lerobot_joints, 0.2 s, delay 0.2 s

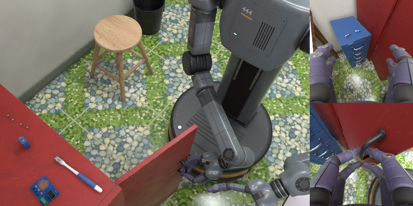R joints 10 -6 -55 79 140 100 5, 477 57 546, 47 -55 -69, -71 -70 7, 0, tips 22 -6 174, 22 10 176, -22 11 174, -22 -7 174. L joints -43 80 4 128 10 -12 143, 596 265 797, 73 -43 -53, -50 -86 0, 151, tips 22 88 176, 22 -88 176, -22 -88 176, -22 88 176. Torso joints 542. Camera 936 203 1865, -42 -31 -85, -63 77 3
{"right_j1.pos": 10.1, "right_j2.pos": -5.8, "right_j3.pos": -55.1, "right_j4.pos": 79.1, "right_j5.pos": 139.9, "right_j6.pos": 100.1, "right_j7.pos": 4.6, "right_grip.pos": 0, "right_thumb_x.pos": 22.5, "right_thumb_y.pos": -5.9, "right_thumb_z.pos": 173.9, "right_index_x.pos": 22.1, "right_index_y.pos": 10.4, "right_index_z.pos": 176.1, "right_middle_x.pos": -22.1, "right_middle_y.pos": 10.6, "right_middle_z.pos": 174.0, "right_ring_x.pos": -22.1, "right_ring_y.pos": -7.4, "right_ring_z.pos": 174.0, "left_j1.pos": -42.8, "left_j2.pos": 79.8, "left_j3.pos": 4.0, "left_j4.pos": 127.5, "left_j5.pos": 9.7, "left_j6.pos": -11.6, "left_j7.pos": 142.9, "left_grip.pos": 100, "left_thumb_x.pos": 22.1, "left_thumb_y.pos": 87.6, "left_thumb_z.pos": 175.9, "left_index_x.pos": 22.1, "left_index_y.pos": -87.7, "left_index_z.pos": 175.8, "left_middle_x.pos": -22.1, "left_middle_y.pos": -87.7, "left_middle_z.pos": 175.8, "left_ring_x.pos": -22.1, "left_ring_y.pos": 87.7, "left_ring_z.pos": 175.8, "t1.pos": 542.0}

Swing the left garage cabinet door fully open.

{"right_j1.pos": 10.0, "right_j2.pos": -5.6, "right_j3.pos": -55.2, "right_j4.pos": 79.3, "right_j5.pos": 139.8, "right_j6.pos": 99.9, "right_j7.pos": 4.9, "right_grip.pos": 2, "right_thumb_x.pos": 22.5, "right_thumb_y.pos": -14.1, "right_thumb_z.pos": 176.0, "right_index_x.pos": 22.1, "right_index_y.pos": 9.4, "right_index_z.pos": 177.1, "right_middle_x.pos": -22.1, "right_middle_y.pos": 11.9, "right_middle_z.pos": 176.0, "right_ring_x.pos": -22.1, "right_ring_y.pos": -7.7, "right_ring_z.pos": 176.3, "left_j1.pos": -42.6, "left_j2.pos": 79.9, "left_j3.pos": 3.8, "left_j4.pos": 127.5, "left_j5.pos": 9.8, "left_j6.pos": -11.6, "left_j7.pos": 142.9, "left_grip.pos": 100, "left_thumb_x.pos": 22.1, "left_thumb_y.pos": 87.6, "left_thumb_z.pos": 175.9, "left_index_x.pos": 22.1, "left_index_y.pos": -87.7, "left_index_z.pos": 175.8, "left_middle_x.pos": -22.1, "left_middle_y.pos": -87.7, "left_middle_z.pos": 175.8, "left_ring_x.pos": -22.1, "left_ring_y.pos": 87.7, "left_ring_z.pos": 175.8, "t1.pos": 541.9}
